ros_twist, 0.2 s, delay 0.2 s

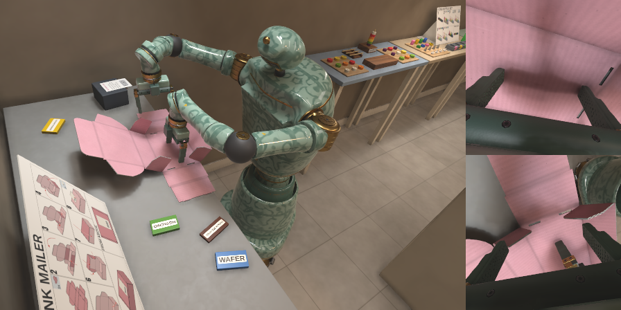R 515 -220 977, -5 4 -100, -98 19 6, 110. L 502 -72 876, 9 0 -100, 2 100 0, 110. Base. Camera 845 703 1636, -47 -58 -67, -84 53 13

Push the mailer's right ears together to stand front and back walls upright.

right_twist: {linear: {x: 0.000, y: 0.000, z: 0.000}, angular: {x: -0.01, y: -0.01, z: 0.06}}
right_gripper: {position: 0.110}
left_twist: {linear: {x: 0.000, y: 0.000, z: 0.000}, angular: {x: 0.00, y: 0.00, z: 0.00}}
left_gripper: {position: 0.110}
cmd_vel: {linear: {x: 0.000, y: 0.000}, angular: {z: 0.00}}
